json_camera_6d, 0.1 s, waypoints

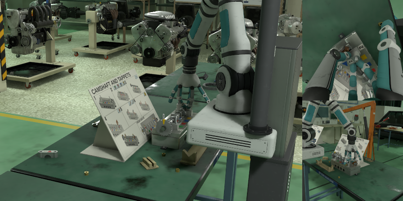R 163 18 1895, -3 96 29, -35 26 -90, 19, tips 0 -19 147, 100 -32 140, 10 14 146, -8 14 146, -89 -29 146. Base. Camera 674, 3 -96 -29
{"arm": {"position": [0.163, 0.018, 1.895], "rotation": [0.938, 0.125, -0.324, -0.347, 0.262, -0.901], "gripper": 0.019, "thumb": [0.000, -0.019, 0.147], "index": [0.100, -0.032, 0.140], "middle": [0.010, 0.014, 0.146], "ring": [-0.008, 0.014, 0.146], "little": [-0.089, -0.029, 0.146]}, "base": [0.000, 0.000, 0.000]}

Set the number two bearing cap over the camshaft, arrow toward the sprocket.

{"arm": {"position": [0.160, -0.007, 1.885], "rotation": [0.938, 0.125, -0.323, -0.345, 0.263, -0.901], "gripper": 0.027, "thumb": [0.000, -0.022, 0.145], "index": [0.100, -0.032, 0.140], "middle": [0.013, 0.017, 0.145], "ring": [-0.012, 0.017, 0.145], "little": [-0.089, -0.029, 0.145]}, "base": [0.000, 0.000, 0.000]}
